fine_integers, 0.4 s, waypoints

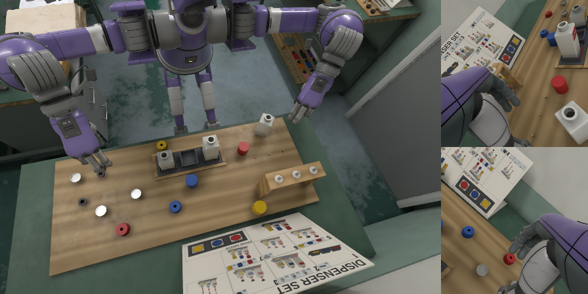R 488 -319 239, 0 1 -100, 99 17 0, 50, tips 15 14 124, 24 79 125, 6 79 126, -10 40 66. L 454 275 204, 0 0 -100, -73 68 0, 52, tips 15 -13 124, 24 -80 126, 6 -80 126, -10 -41 66. Base. Camera 769 -112 766, -39 17 -90, 26 96 7
48789,-31851,23942,-20203,-24014,-73,4961,1536,1439,12417,2375,7893,12547,634,7908,12550,-973,4049,6577,45355,27452,20377,-12504,28810,37,5174,1486,-1343,12443,2387,-8014,12557,633,-8018,12572,-983,-4068,6555,0,0,0

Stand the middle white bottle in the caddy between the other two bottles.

48761,-31774,23929,-20244,-23998,-83,4976,1544,1384,12415,2374,7937,12546,636,7912,12546,-972,4050,6587,43075,24430,17259,-4883,31006,20,5205,1493,-1310,12445,2387,-7995,12556,631,-7980,12571,-984,-4062,6493,-5,-39,-1
